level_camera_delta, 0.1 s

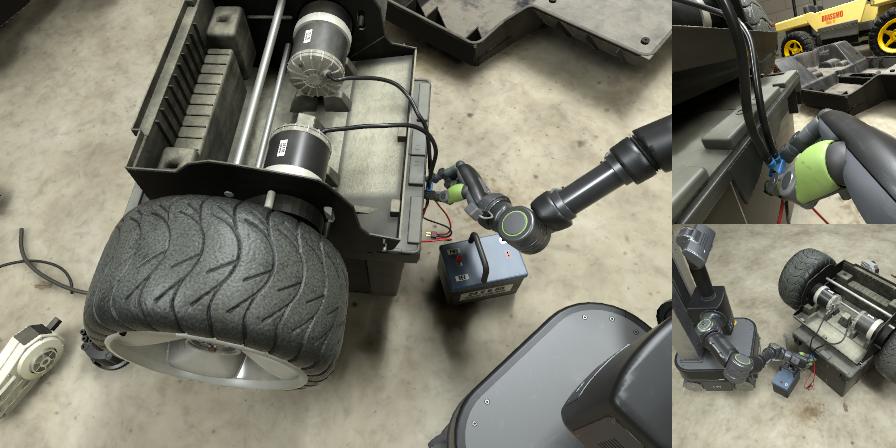R 97 875 542, -79 57 22, 21 -8 97, 8, tips 16 32 114, 21 62 112, 7 51 61, -12 48 55, -26 45 51. Camera 1119, -9 88 47, 99 10 0

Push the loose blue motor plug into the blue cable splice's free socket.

R499501490500500500492t506526490i501484495m500500500r500500500l500500500
